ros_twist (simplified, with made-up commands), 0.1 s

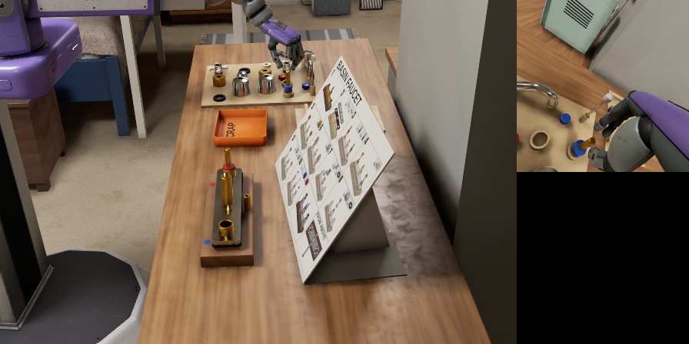R 696 214 106, 0 0 -100, 99 -16 0, 22, tips 15 29 122, 24 66 123, 6 66 123, -8 31 78, -18 32 71. Camera 832 -1480 824, -11 84 -53, 99 11 -4

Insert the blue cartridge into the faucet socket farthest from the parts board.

twist: {linear: {x: 0.002, y: 0.000, z: -0.040}, angular: {x: 0.00, y: 0.00, z: 0.00}}
gripper: {position: 0.022}
thumb: {thumb_x: 0.000, thumb_y: 0.000, thumb_z: 0.000}
index: {index_x: 0.000, index_y: 0.000, index_z: 0.000}
middle: {middle_x: 0.000, middle_y: 0.000, middle_z: 0.000}
ring: {ring_x: 0.000, ring_y: 0.000, ring_z: 0.000}
little: {little_x: 0.000, little_y: 0.000, little_z: 0.000}
